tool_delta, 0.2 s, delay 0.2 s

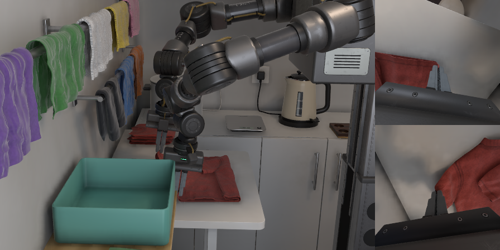R -83 578 1583, -14 99 0, 99 14 1, 2. L -17 616 1337, -13 99 -1, -99 -13 -1, 3. Base. Camera 645, 0 30 95, 100 -1 0

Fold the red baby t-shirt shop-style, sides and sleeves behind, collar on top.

R500537461515499500498 L500489486486500500497
